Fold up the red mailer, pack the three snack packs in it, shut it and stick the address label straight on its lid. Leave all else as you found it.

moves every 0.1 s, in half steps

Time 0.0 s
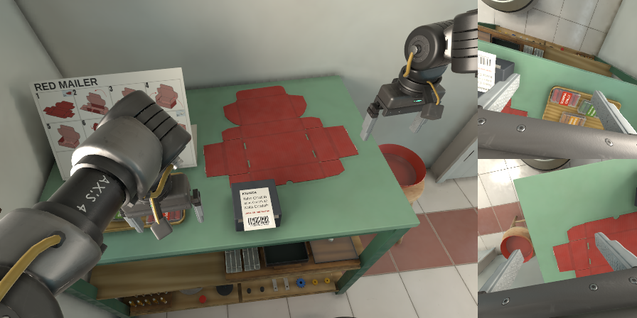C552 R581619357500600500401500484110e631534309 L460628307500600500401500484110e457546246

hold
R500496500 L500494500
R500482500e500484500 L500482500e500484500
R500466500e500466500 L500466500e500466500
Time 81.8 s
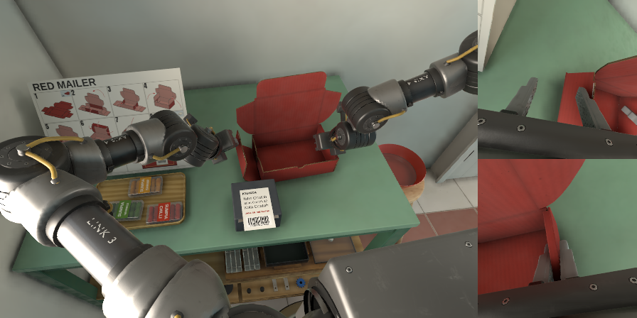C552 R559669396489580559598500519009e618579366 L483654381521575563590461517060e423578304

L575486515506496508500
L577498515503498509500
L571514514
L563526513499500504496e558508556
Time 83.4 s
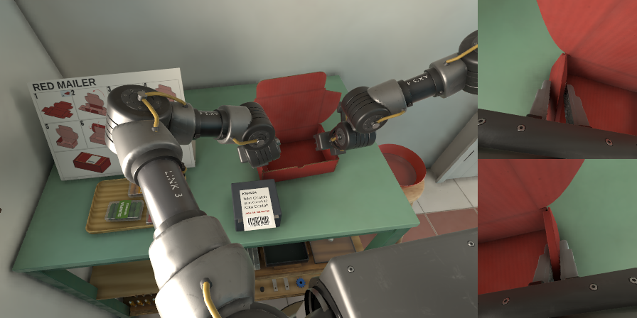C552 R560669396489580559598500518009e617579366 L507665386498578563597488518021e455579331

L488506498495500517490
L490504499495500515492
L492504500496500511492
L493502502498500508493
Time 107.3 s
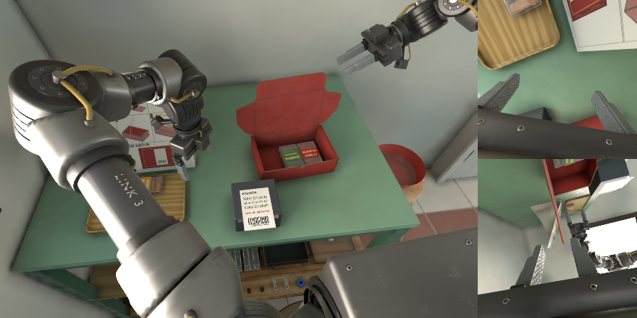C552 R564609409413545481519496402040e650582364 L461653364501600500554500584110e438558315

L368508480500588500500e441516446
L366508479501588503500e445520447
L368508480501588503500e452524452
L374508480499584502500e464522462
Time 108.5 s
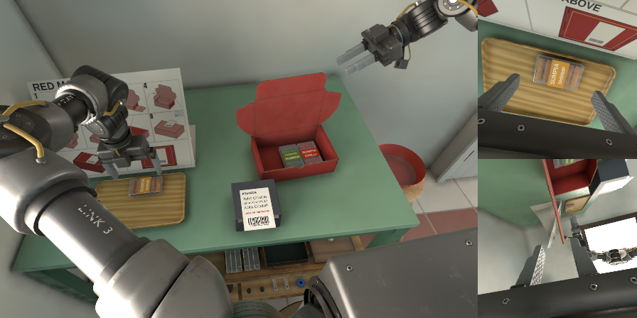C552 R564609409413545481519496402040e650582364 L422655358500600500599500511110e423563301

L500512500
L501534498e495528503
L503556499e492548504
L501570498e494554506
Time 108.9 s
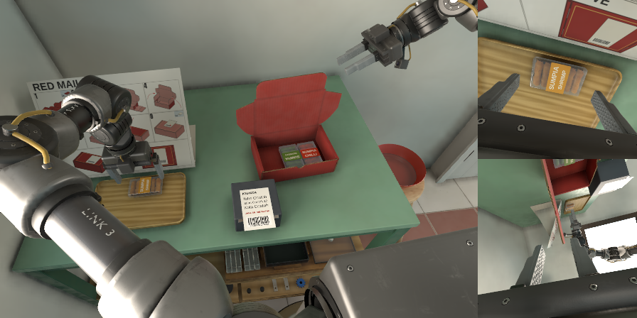C552 R564609409413545481519496402040e650582364 L422662358500600500599500511110e423568301

L501562498
L501542498
L502522501500500500497
hold
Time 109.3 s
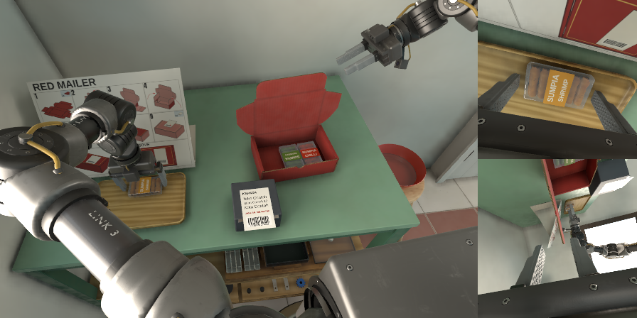C552 R564609409413545481519496402040e650582364 L422670358500600500599500511108e422574303

hold
L500500500502500501497
hold
L500498500500500500497
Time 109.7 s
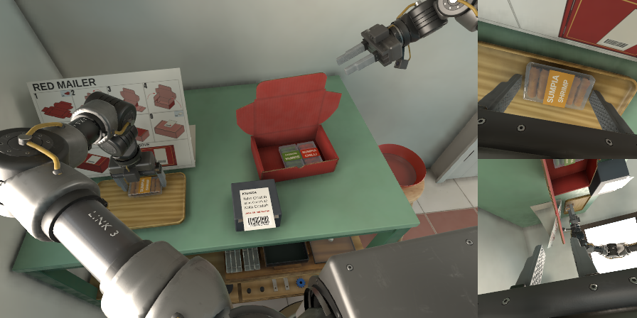C552 R564609409413545481519496402040e650582364 L422671358500600500599500511101e422574302

L500498500
L500500500500500500497
hold
L501500498500500500497
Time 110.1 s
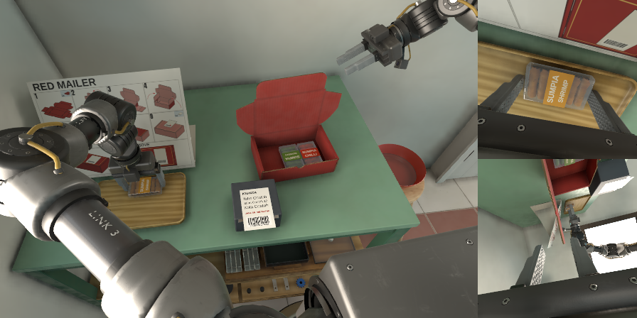C552 R564609409413545481519496402040e650582364 L422671358500600500599500511098e422574303

hold
L500498500500500500497
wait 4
L500490500
L500472500
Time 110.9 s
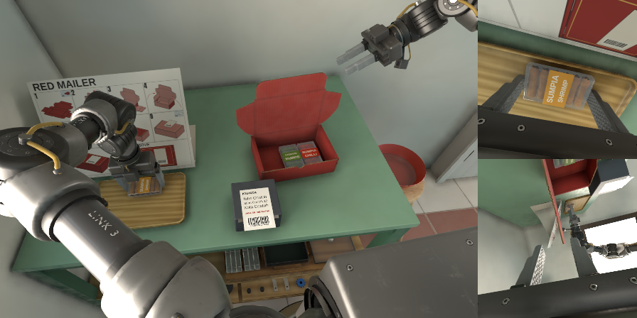C552 R564609409413545481519496402040e650582364 L422670358500600500599500511095e422574303

L506450500500494500500
L516434501500488500500
L536432507500472500500
L557446511500454500500
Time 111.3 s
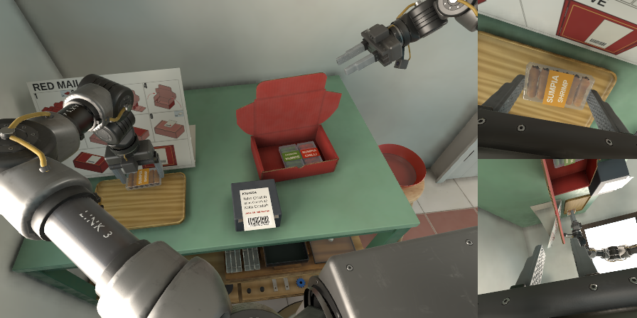C552 R564609409413545481519496402040e650582364 L425659359500600500598500520095e422568301

L581466515500438500500
L597480518498424499500e528482532
L609488519499414497500e536484540
L613488520500410500500e545476545
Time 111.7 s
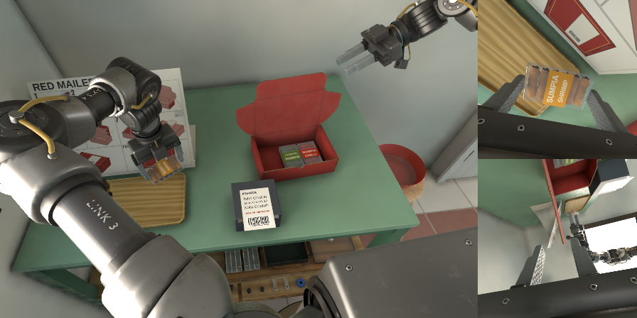C552 R563609409413545481519496402040e650582364 L443653362500600500577500564095e427565307

L613490520500410500500e548484548
L611490522500412500500e554482550
L609492519501412498500e554486548
L613490520501416498500e562488551
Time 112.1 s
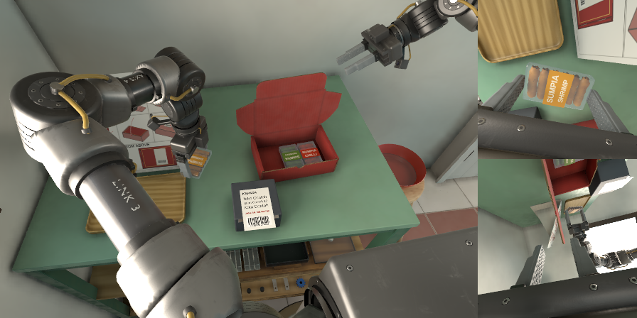C552 R564609409413545481519496402040e650582364 L466652366499600500526500597095e437562316

L614492523501426498500e570484551
L616498525498442499500e578490553
L619502528500462500500e587500556
L624506532500480500500e594510556
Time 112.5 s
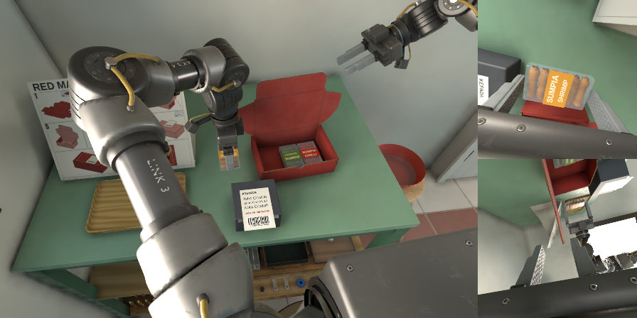C552 R564609409413545481519496402040e650582364 L489651371500600500484500599095e453560327

L626510533e599512552
L624512532
L608510529
L579506522
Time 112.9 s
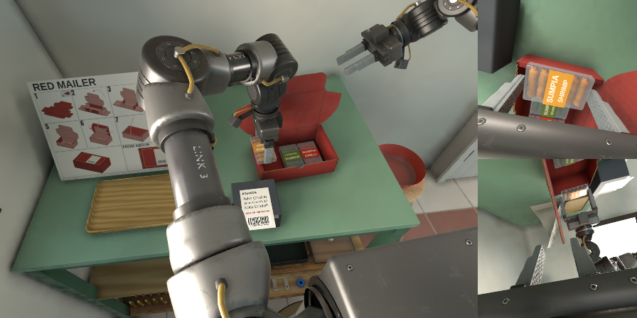C552 R564609409413545481519496402040e650582364 L513653378499600500482500598095e473563337

L546504512
hold
hold
L498498499
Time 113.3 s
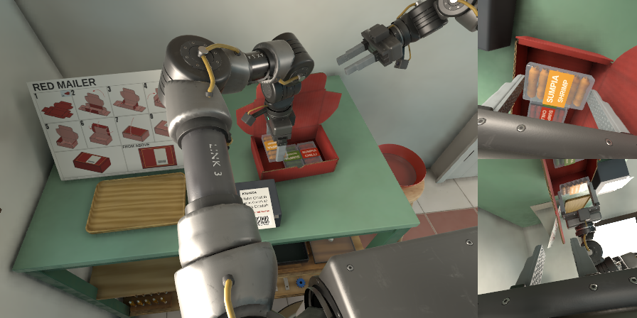C552 R564609409413545481519496402040e650582364 L519654380499600500482500598095e479564338

hold
hold
L500500500
L500514500500500500497
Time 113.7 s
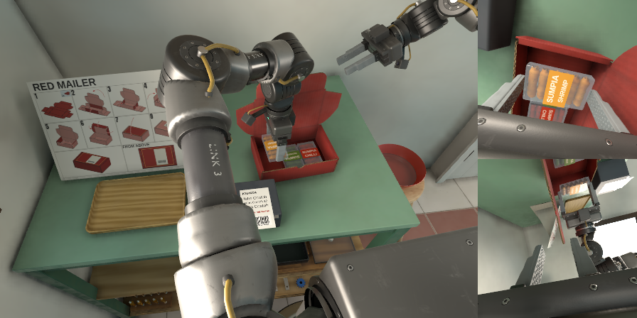C552 R564609409413545481519496402040e650582364 L519654380500600500482500598095e479564338

L498540499500500500497
L498564499
L497578501500500500497
L500570500500500500497
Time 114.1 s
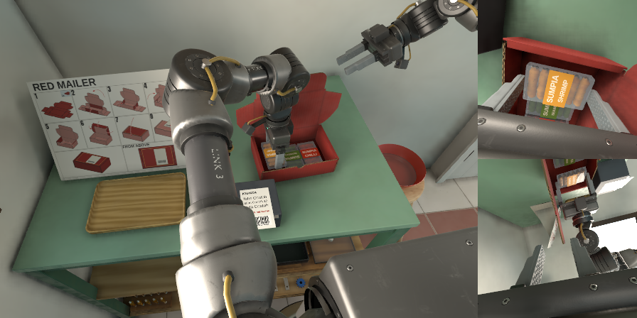C552 R564609409413545481519496402040e650582364 L519665380500600500482500598095e479572340

L500544500501500498497
L501518498501500498497
L498506499502500501497
L500502500502500501508
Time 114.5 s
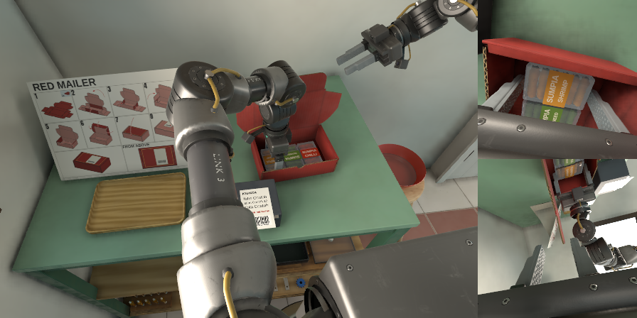C552 R564609409413545481519496402040e650582364 L519671380500600500481500598095e479576340

L500500500500500500500
hold
hold
L501488498e504482499
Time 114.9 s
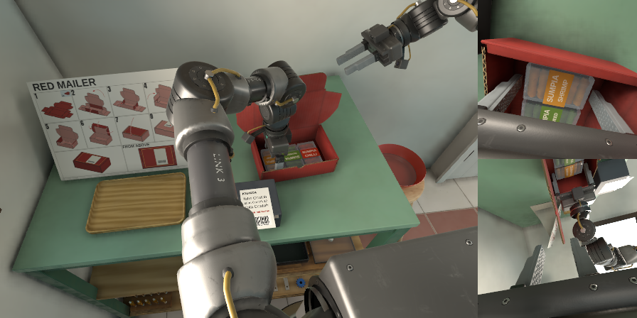C552 R564609409413545481519496402040e650582364 L519671380500600500481500598103e479576340

L501470498e499474497
L500444500500504500497e495458494
L498426499503512499497
L490426497505532497500
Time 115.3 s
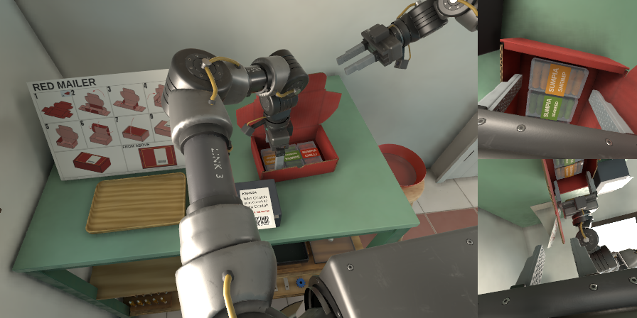C552 R564609409413545481519496402040e650582364 L519663380500600500483500599103e478569339

L483448493508562494497
L478470491511590491500
L474484490514604490497
L473488487516608488500e440474471
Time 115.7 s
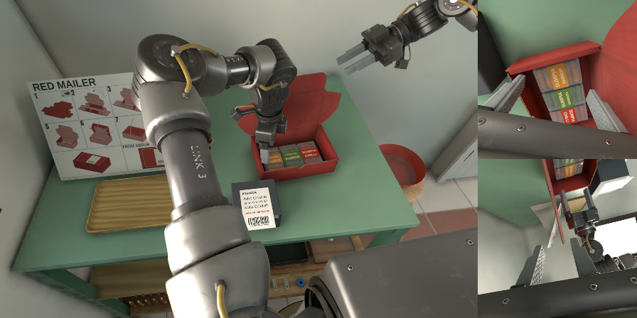C552 R564609409413545481519496402040e650582364 L515653378507600506538491592094e468561335

L475488486516610488497e439472466
L475488486518610489500
L476490488520610489497
R494502498 L480498492526608491500
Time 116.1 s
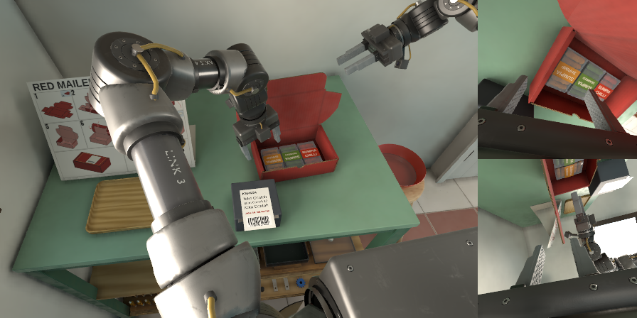C552 R564609409413545481519496402040e650582364 L510651375521598508590478539088e457557328

R487506496 L483502495531606493497
R473514492 L487506496538604493500
R460520488502500501500 L490508499545604491497e448524473
R450526485 L492512500547602490500
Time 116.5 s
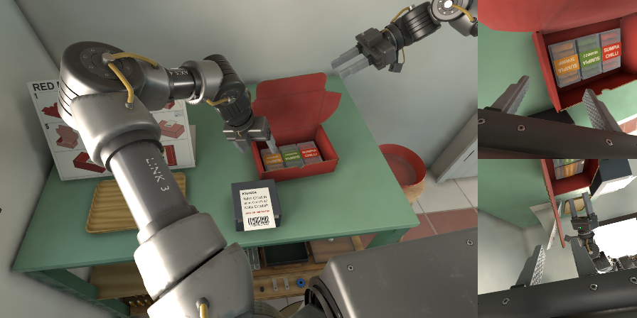C552 R559611408413545481519497402040e649585364 L507652375533594513589473463082e448558323

R450526485502502501500 L492514500547602490497e448540473
R458524487502502501500 L492514500545600491500e460536479
R471516491 L492514498543596490497e467536484
R483508495502500501497 L495518496536578492500e480536492
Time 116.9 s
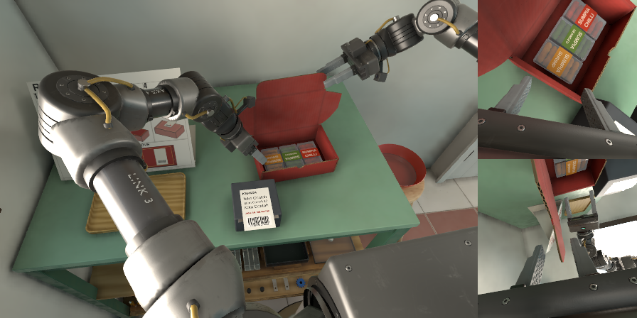C552 R550616405413545483518498402040e646591365 L506655375549587512542490410076e439565319

R494504498500500500497 L497526497525550493497
R498500499500500500497 L498530499514526496500
R500498500500500500497 L498524499504510499497
R502500492512500502497 L500516500
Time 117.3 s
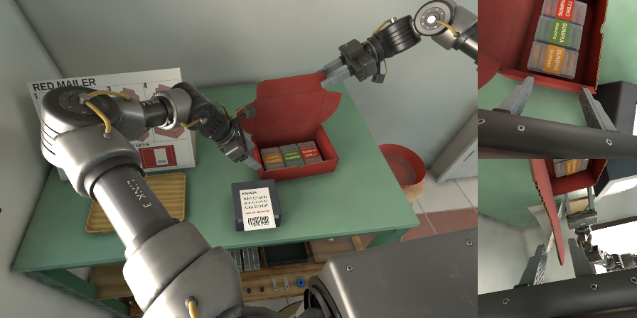C552 R549616405413545483518498402034e645591365 L505659374554583510518500402070e438570319

R505502483532500506497
R506506475555500511497
R506508466575500515497e592558461
R508506469569500513497
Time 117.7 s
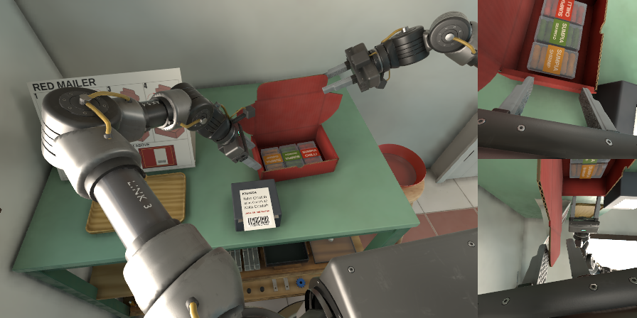C552 R550617400410543498518533407028e658600360 L505659374555583510518500402070e438571319

R505502483537500507497
R501500498511500504497
R497502503499500502497
R497502503500500500497
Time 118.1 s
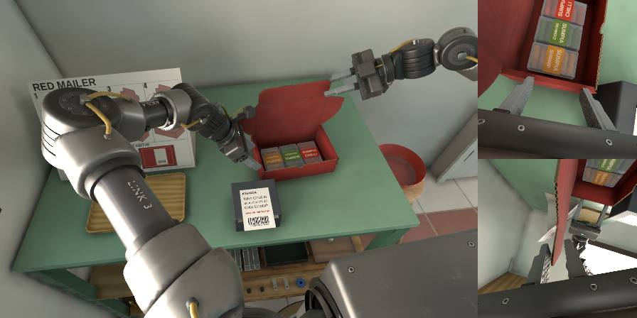C552 R551617398408540505516549414022e664603357 L505659374555583510518500402070e438571319

R499502502500500500497
R499502502502500501497
R500508492534500506497
R502516480574500512497
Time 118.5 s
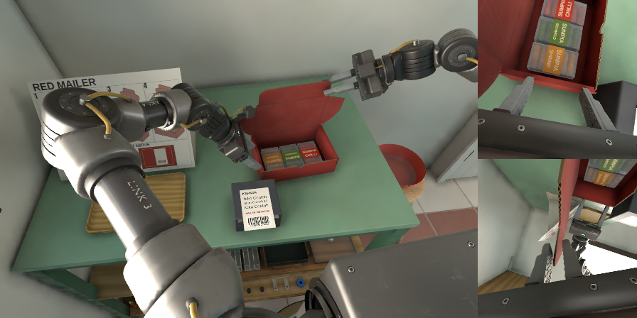C552 R551617397408538508515555418016e665604356 L505659374555583510518500402070e438571319

R504524474601500519497
R503528482607500521500
R502534494609500519497
R500540500609502519497
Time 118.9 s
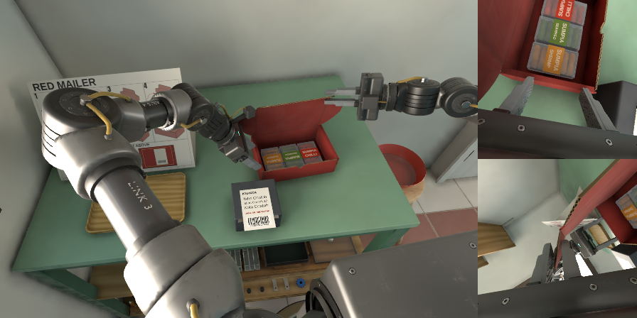C552 R552620393404515525506594465014e673621346 L505659374555583510518500402070e438571319

R499540504605502520497
R500538508597502518500e479564473
R498528512583502515497e472542489
R498526512573502514500
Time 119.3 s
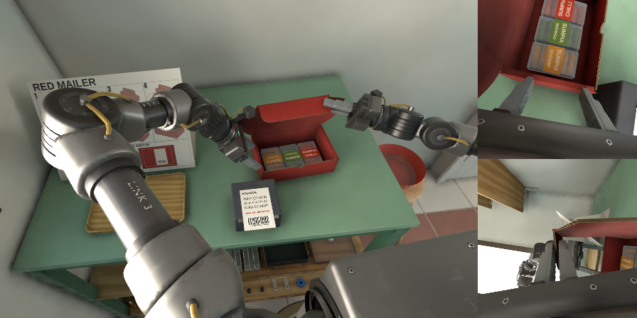C552 R552626393405482524493592540007e670633340 L505659374555583510518500402070e438571319

R497518510547502510497
R498512506520500504500
R498500506471500493500
R498488506427500486500
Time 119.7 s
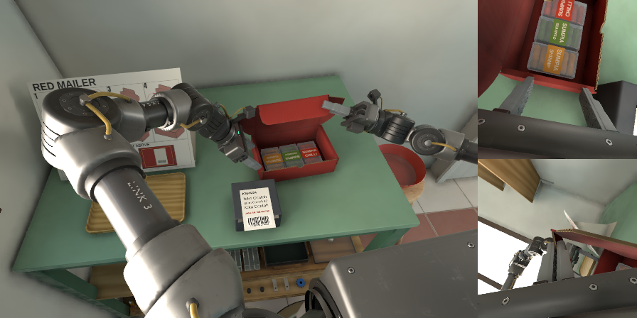C552 R552627394405476521490585552002e668635340 L505659374555583510518500402070e438571319

R498480506402500480500
R498476508393498479500
R496474513395498480500
R497476518401498482514e491414550
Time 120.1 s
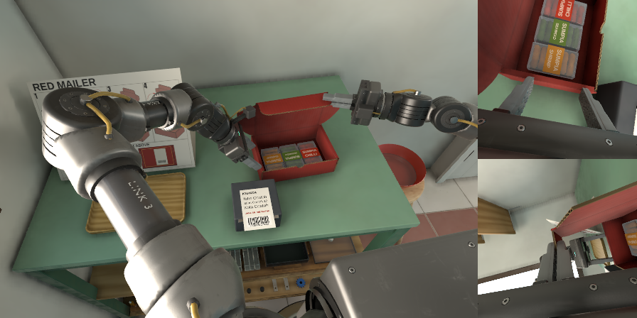C552 R551623395404503528501600494002e672624345 L505659374555583510518500402070e438571319

R497480518419500485500e484426543
R500484515444500491529e487448529
R517488507471498493500
R541486502487494494514
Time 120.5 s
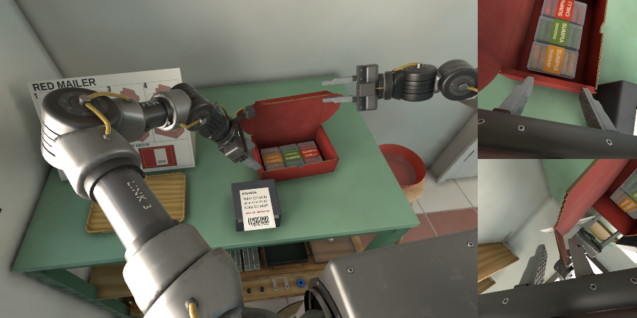C552 R551620398405525521510584446034e670613351 L505659374555583510518500402070e438571319

R560488504511478485500
R562494509532458472500
R552502520552440460500
R544510526565428451500
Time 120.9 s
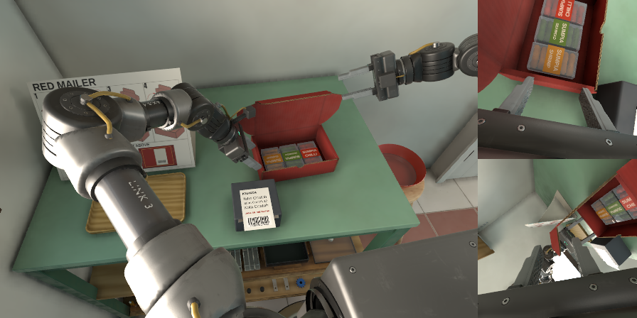C552 R562618398407536507530586460044e673599353 L505659374555583510518500402070e438571319

R539514529573422447500
R540514533575420448500
R534514532575416454500
R523516526576412465500
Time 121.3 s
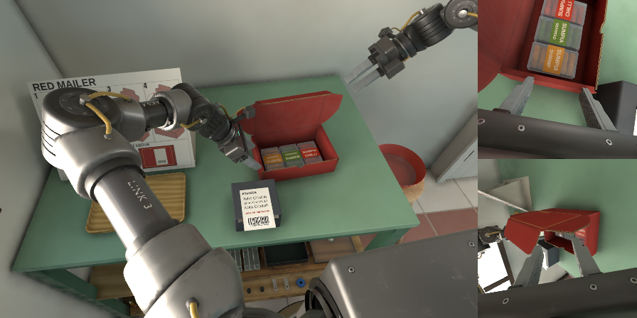C552 R571620405429570487562570536044e657573361 L505659374555583510518500402070e438571319

R509520519574408477500
R498524514571404486500
R492524512568402492500
R490524512565404493500
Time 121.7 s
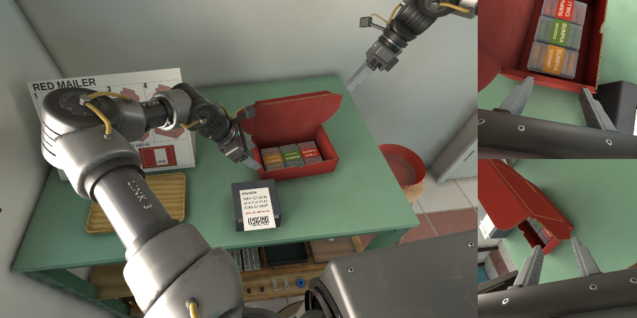C552 R572624407447584486524531592044e643560362 L505659374555583510518500402070e438571319

R491518510552422493500
R491514508539442495500
R496508507521468498500
R499506504509486499500
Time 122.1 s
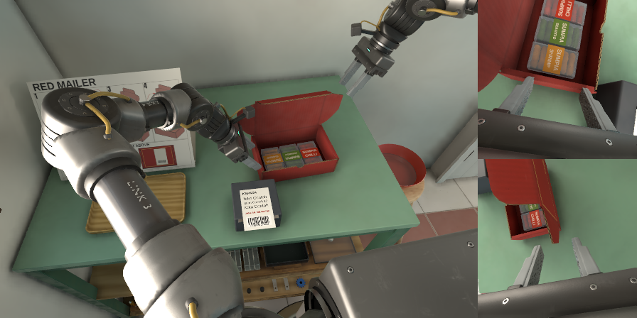C552 R571627408455589490482502598044e638555362 L505659374555583510518500402070e438571319

hold
hold
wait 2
R499500504
hold
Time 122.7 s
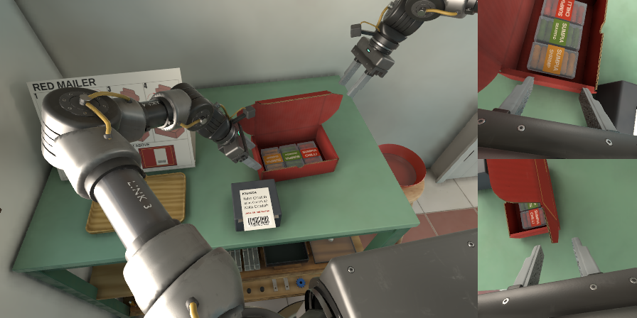C552 R571627409456589490481502598044e638555362 L505659374555583510518500402070e438571319

R499500502
hold
hold
R496510501502500501500
R490520497504502501500
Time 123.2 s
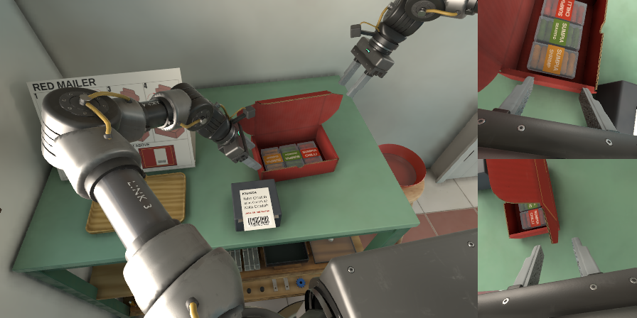C552 R570628408456589491481501598044e638555362 L505659374555583510518500402070e438571319

R486532491506502502500e514512502
R485540489506500502500
R486536491506500502500
R489524495504500501496
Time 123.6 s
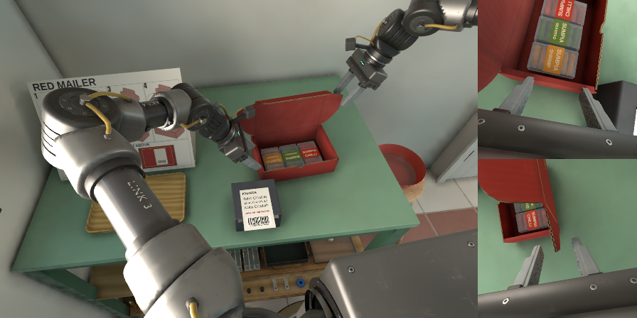C552 R567634406455589495482497598044e640558362 L505659374555583510518500402070e438571319

R494512498
hold
R499502502500500500496
R499502502
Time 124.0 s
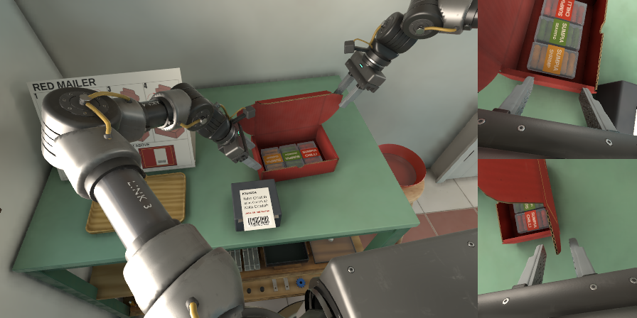C552 R567635406455589495482496598036e641559363 L505659374555583510518500402070e438571319

R499502502500500500496
hold
R499502502500500500496
hold
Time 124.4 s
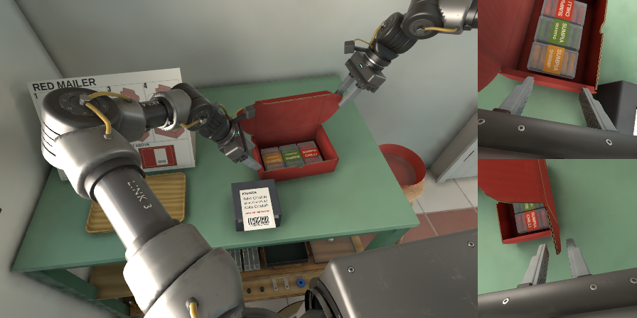C552 R567635406455589495482496598028e641559363 L505659374555583510518500402070e438571319

R499502504500500500496
hold
R499502502500500500496
hold
